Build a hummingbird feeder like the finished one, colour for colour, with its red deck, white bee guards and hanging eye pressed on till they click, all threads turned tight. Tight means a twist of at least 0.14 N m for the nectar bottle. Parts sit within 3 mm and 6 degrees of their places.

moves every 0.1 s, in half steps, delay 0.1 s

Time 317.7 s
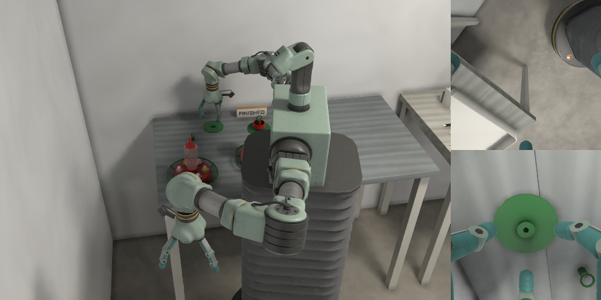C537 R479821737500600500449500414069t500458647i537521646m464522646e541740711 L471758470500600500511500599142t500582647i571459647m429459647e528691429

hold
hold
hold
R502496497
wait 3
R501498498
hold
R501502498t500504500i496498500m503498500
R500520500t500511500i490494500m510494500
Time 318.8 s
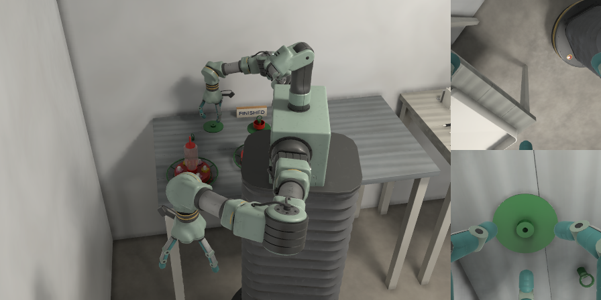C537 R479821736500600500449500414069t500458647i537521646m464522646e541740711 L471758470500600500511500599142t500582647i571459647m429459647e528691429

R497544500t500511498i487493497m513492497
R497560500t500502500i498499500m501499500
R498562499t500502500i499499500m501499500
R500546500t500515496i483490494m517490494
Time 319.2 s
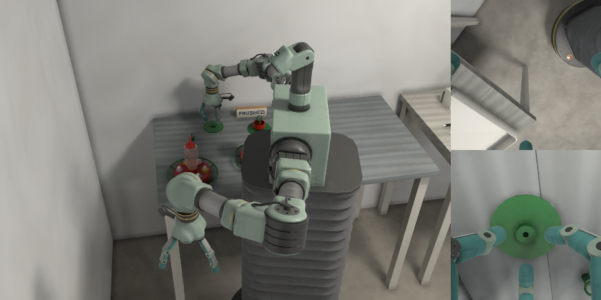C537 R478826736500600500449500414047t500467646i527515645m473516645e539743710 L471758470500600500511500599142t500582647i571459647m429459647e528691429

R501528498t500502501i498499501m501499501
Rt500508498i490494497m509494497
Rt500493502i508505503m492504503
R503498500t500496501m495503502
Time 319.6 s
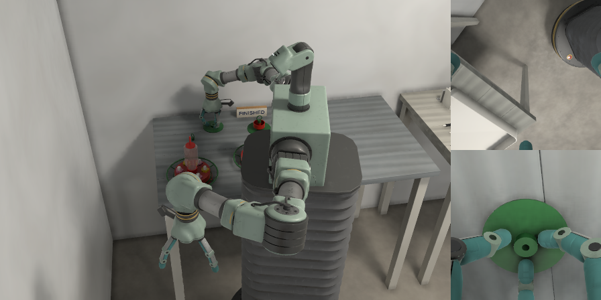C537 R478833736500600500449500414035t500473646i521512645m478513645e537747708 L471758470500600500511500599142t500582647i571459647m429459647e528691429

hold
Rt500497501
Rt500498501i502501501
Rt500507501i494496501m506496501
Rt500511500i491495500m509494500
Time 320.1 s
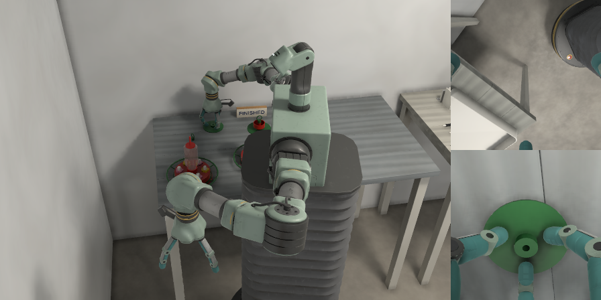C537 R478833736500600500449500414044t500470646i526515646m474515646e537747708 L471758470500600500511500599142t500582647i571459647m429459647e528691429

Rt500513500i490494500m510494500
Rt500506499i495497499m505497499
Rt500505498i494497497m506497497
Rt500508496i489494495m511494495
